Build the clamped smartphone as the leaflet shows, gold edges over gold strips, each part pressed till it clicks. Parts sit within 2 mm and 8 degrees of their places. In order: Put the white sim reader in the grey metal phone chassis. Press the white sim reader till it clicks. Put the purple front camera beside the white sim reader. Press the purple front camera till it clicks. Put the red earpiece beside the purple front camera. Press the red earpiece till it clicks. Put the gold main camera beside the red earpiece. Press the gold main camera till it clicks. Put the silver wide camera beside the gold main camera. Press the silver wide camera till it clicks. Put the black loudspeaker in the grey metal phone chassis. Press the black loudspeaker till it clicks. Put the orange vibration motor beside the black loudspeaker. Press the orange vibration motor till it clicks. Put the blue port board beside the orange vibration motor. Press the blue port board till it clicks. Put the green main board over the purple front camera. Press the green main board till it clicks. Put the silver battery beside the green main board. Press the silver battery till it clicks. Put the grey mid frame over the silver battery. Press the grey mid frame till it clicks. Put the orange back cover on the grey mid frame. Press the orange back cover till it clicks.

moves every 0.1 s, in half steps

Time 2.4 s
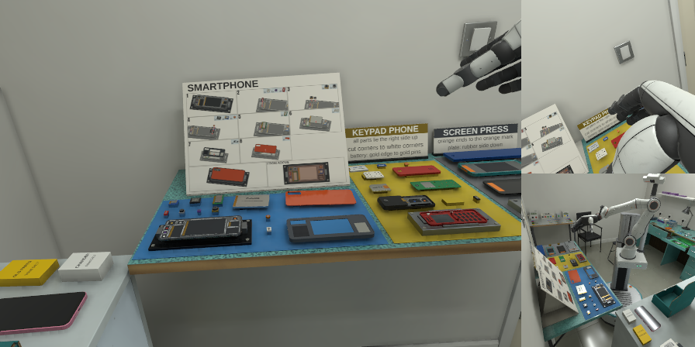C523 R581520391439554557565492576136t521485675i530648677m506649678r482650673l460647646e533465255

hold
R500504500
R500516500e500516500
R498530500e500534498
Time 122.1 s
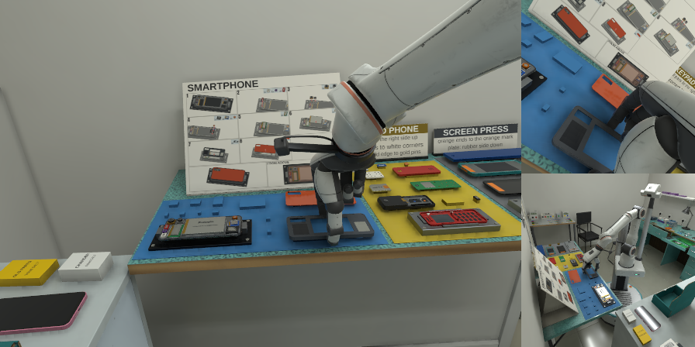C523 R528588393500600500499500600047t521519674i521614676m509562606r486557594l470555585e559485269

Rt500508502i501492502m500499495r500500496l501501496
Rt500509501i501489500
R500498498i501491499m500500495r500500496l501501496
R500494498t501511499i501489498m500500495r500500496l501501497
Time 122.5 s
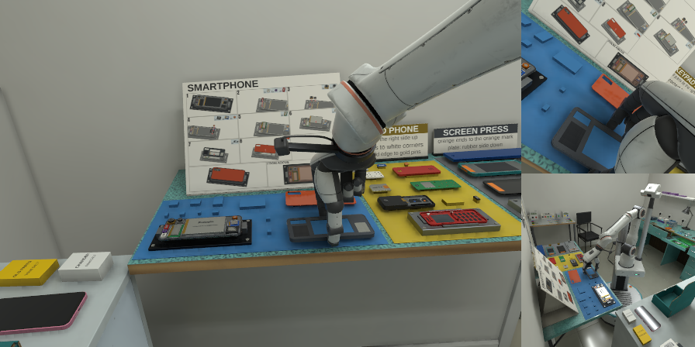C523 R528588393500600500499500600046t521520677i521612678m509561600r486557589l470556580e559485269

R500490500m500500496r500500496l501501497
R500484500m500500496r500501496l500501497
R500480500i501490499m500500496r500501496l500500497
R500476500m500500496r499501496l500501497
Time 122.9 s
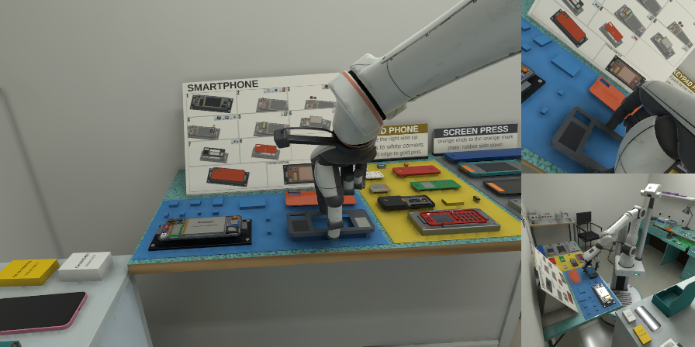C523 R528584393500600500499500600046t522520677i521612677m509561593r487558583l470558576e560485267

R500484500m500501496r499501497l500501497
hold
Rm500502498r500502498l500501498
hold
R500498500
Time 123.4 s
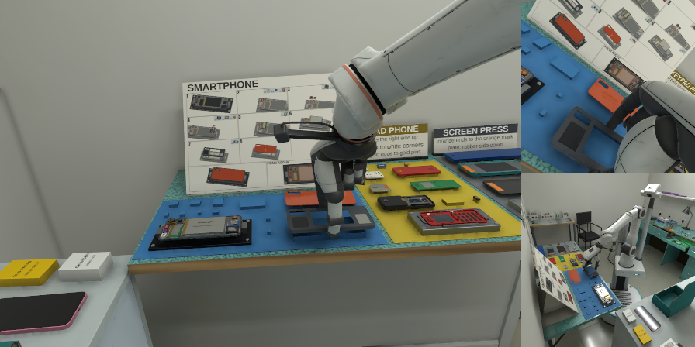C523 R528583393500600500499500600047t522520677i521612677m509563589r486560580l469559572e560485267

R498490500m500501499r499502499
R492480500
R469474502
R442474504
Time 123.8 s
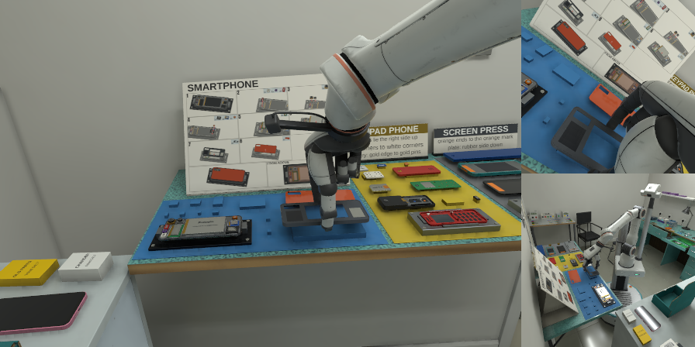C523 R523579393500600500499500600047t522520677i521612677m509564589r485561579l469560572e560485267

R415480505
R399484505
R393488504498500500500
R392490506
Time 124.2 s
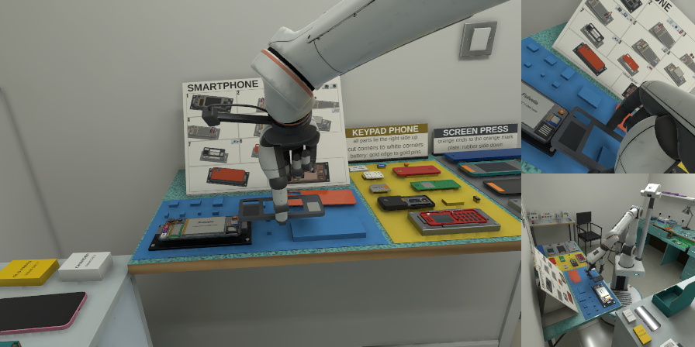C523 R501575394501600499500501600047t522520677i521612677m509564589r485561579l469560572e559484275

R392500506
R395508504
R397512505500498500500
R401512504
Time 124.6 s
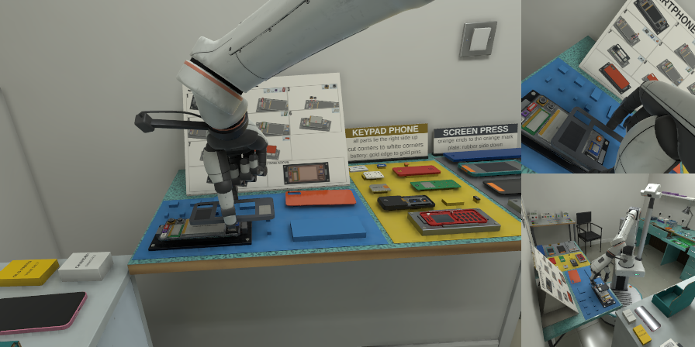C523 R478577395502600499499501600047t522520677i521612677m509564589r485561579l469560572e549485287

R411514504
R432516502
R459522502
R482526500
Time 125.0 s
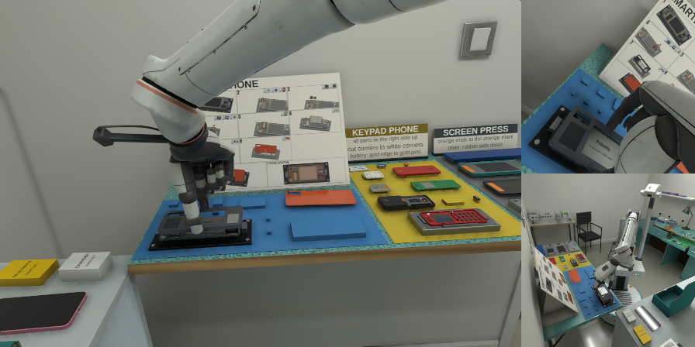C523 R465582396502600498499502600047t522520677i521612677m509564589r485561579l469560572e540487295

R496520499
R500512498500500502500
R502504498
hold
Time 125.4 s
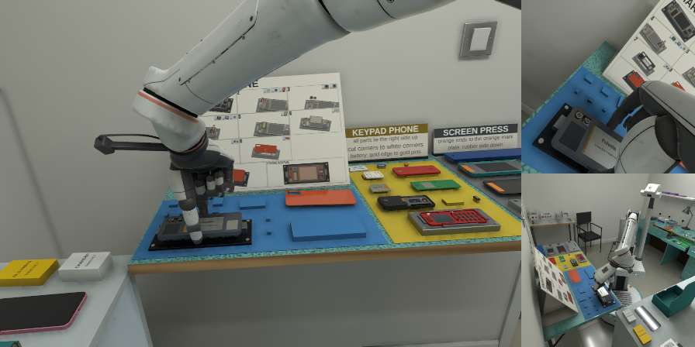C523 R464584396502600498499502600047t521520677i521612677m509564589r485561579l469560572e539487296

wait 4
R502498498
hold
hold
Rt501508499i501493499
Rt500503500i500498500
Rt500499500i500500501
Rt500498500i500501501
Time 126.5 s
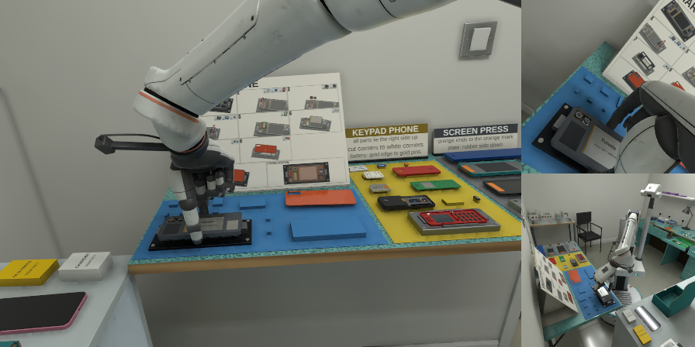C523 R464584396502600498499502600050t521518677i521614678m509564589r485561579l469560572e539487296

Rt500498500i500501500
Rt500498500i500502500
Rt500498500i500502500
Ri500502500m500499504r500499502l500499502
Rm500499508r501495505l501496504
R502496500m500499508r500497508l500498506
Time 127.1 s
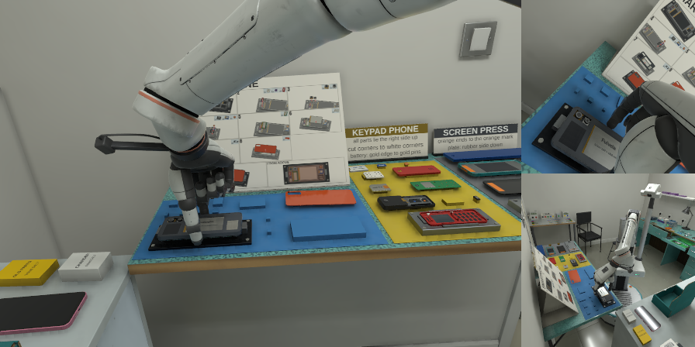C523 R464584396502600498499502600053t521516677i521617678m509563595r486557583l469557575e539487296

R502492500m500500509r500499505l502497506
R502486498m500499508r500500503l501499507
R504482499m500499506r500500503l501499506
R504482499502500502500m500499503r500500503l500500503
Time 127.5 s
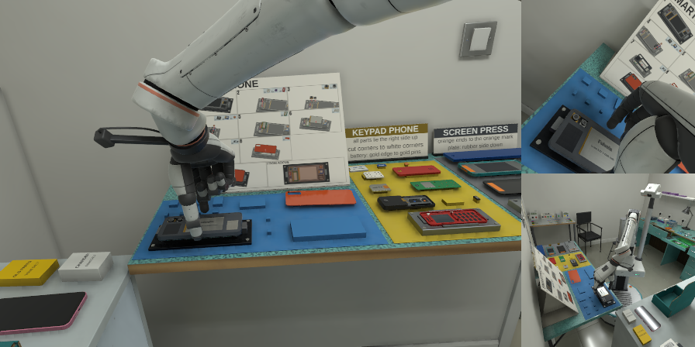C523 R465581396501600499499502600052t521516677i521617678m509562604r486557589l470555584e540487295

R504484499504500503500m500500502r500500503l500500502
Rr500500503
Rr500500503
hold
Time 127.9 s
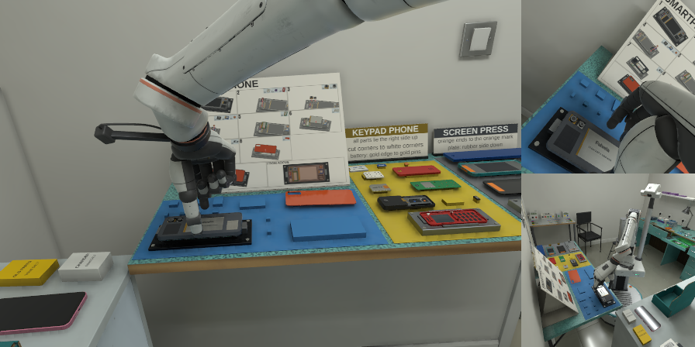C523 R465580396500600500499500600052t521516677i521617678m509562606r486557593l469555585e541486294

hold
Rt500503500i500497500
Rt500506496i500491491
Rt501511489i501488484
Rt501511482i502490482
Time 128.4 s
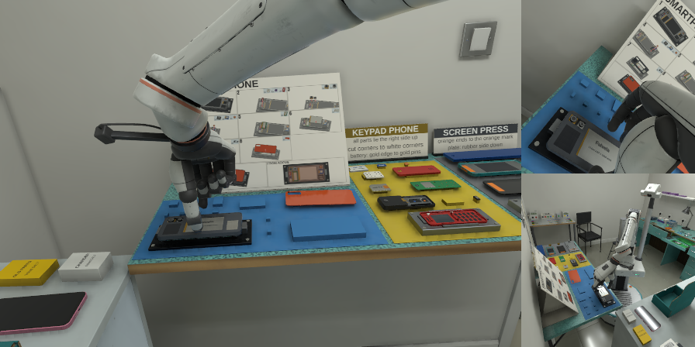C523 R465580396500600500499500600035t522526669i522604665m509562606r486557593l469555585e541486294

Rt500505488i501497491
Rt500503491i500499495
Rt501504495i500497497
Rt500501497i500500499
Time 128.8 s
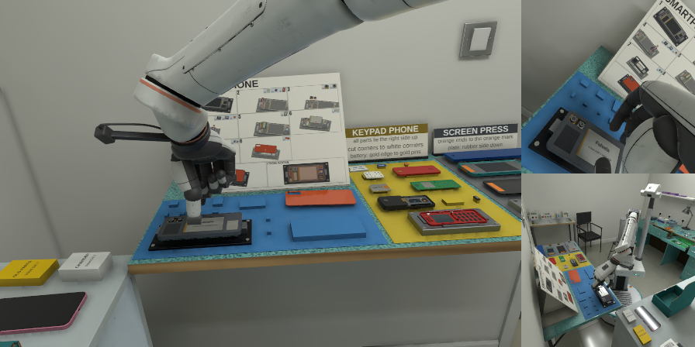C523 R465580396500600500499500600029t523532657i523601657m509562606r486557593l469555585e541486294

Rt501500499
Rt500499500
R502502500
R502508500
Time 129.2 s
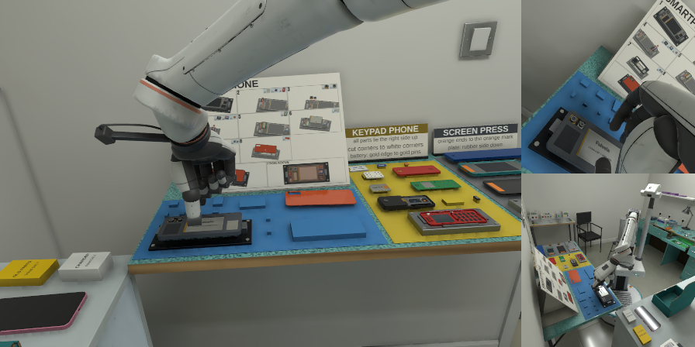C523 R465580396500600500499500600029t523531656i523602657m509562606r486557593l469555585e541486294

R502512498
R502516498
R500518498
R500518498
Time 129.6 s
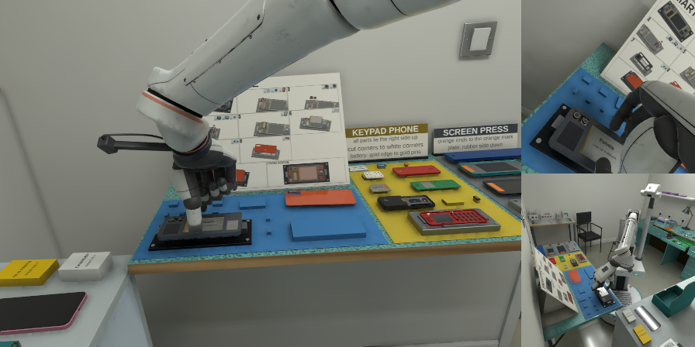C523 R465584396500600500499500600029t523531656i523602657m509562606r486557593l469555585e540487295

R502516498
R502518498
R502522500
R500530498
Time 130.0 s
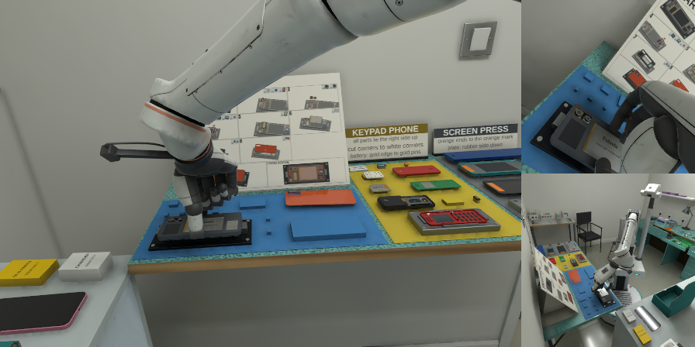C523 R465587396500600501499499600029t523531655i523601656m509562606r486557593l469555585e540487296

R501542496
R501548496
R501548496i500501503
Rt501500503i499501504
R501540496
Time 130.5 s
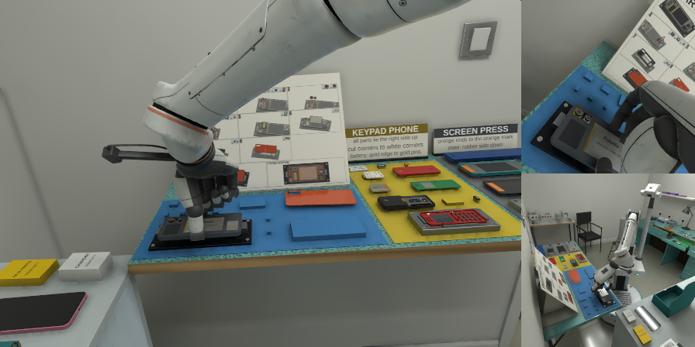C523 R465587396498600501500499600029t522531653i523601655m509562606r486557593l469555585e539487296

R501520496t501500504i499501505
R501498496i499502505
R501482496
R500472498
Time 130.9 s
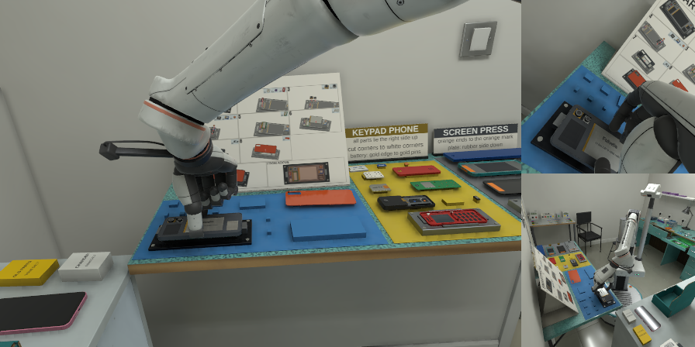C523 R465586396500600500500500600029t523531657i523602659m509562606r486557593l469555585e540487295

R500468500t500500499i500500499
R502476498t500500498i500499498
hold
hold
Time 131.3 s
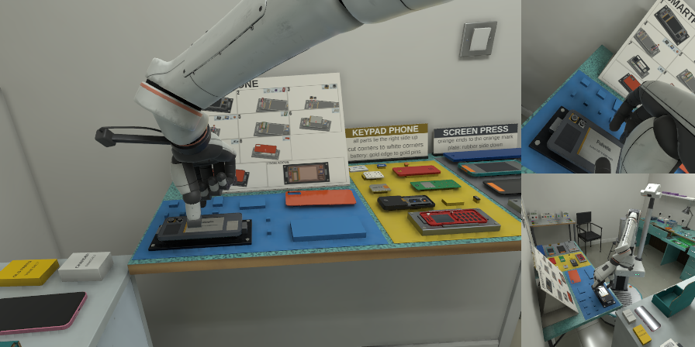C523 R465581396500600500499500600029t523531656i523602658m509562606r486557593l469555585e541487294

Ri500500499
hold
R502498500t499498505i499503505
R509496504t498495510i499505509
R523496509t496496508i499504508
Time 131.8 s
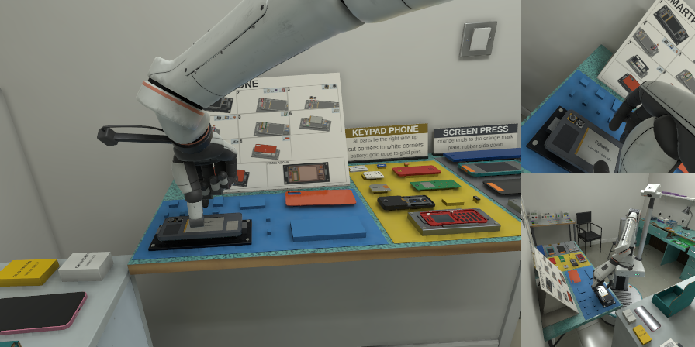C523 R466581396500600500499500600034t522529661i522605663m509562606r486557593l469555585e541486294

R543492517500502500500t498498504
R560490527
R577488535500502500500
R592488540500504500500t501499500
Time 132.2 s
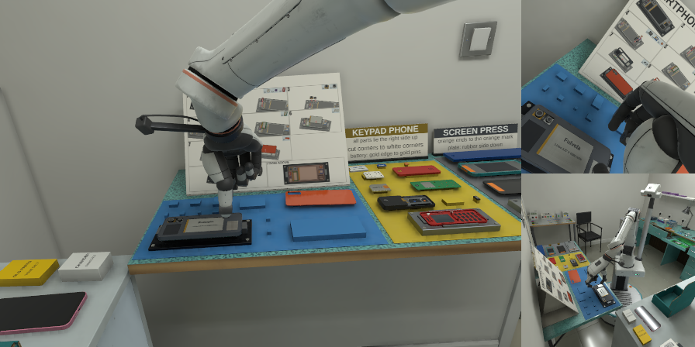C523 R481579403500600500501500600036t520527665i522607667m509562606r486557593l469555585e545486293

R597484543502504500500
R597488543500504500500
R595494543500504500500
R597502543502504498500
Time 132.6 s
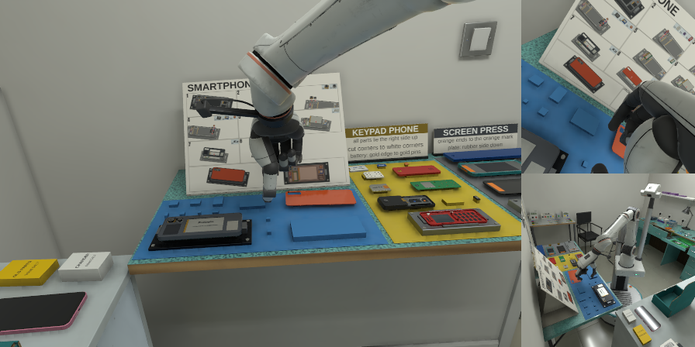C523 R499577412499600499503501600037t521526665i522607667m509562606r486557593l469555585e550485291

R595508543502504498500
R595510543500506498500
R586512539
R578510535
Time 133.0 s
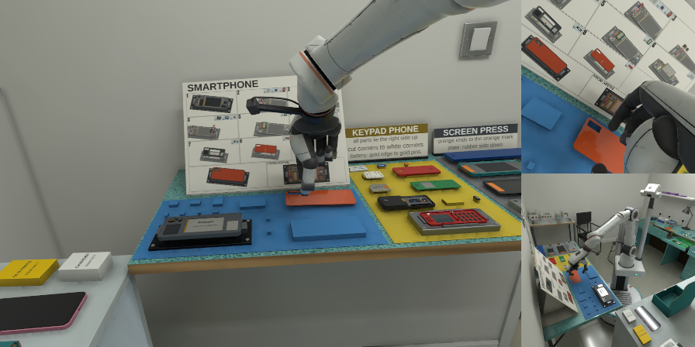C523 R521580422500600499506501600037t521526665i522607667m509562606r486557593l469555585e552485294

R564510528502502498500
R547512520
R525514509
R512512502
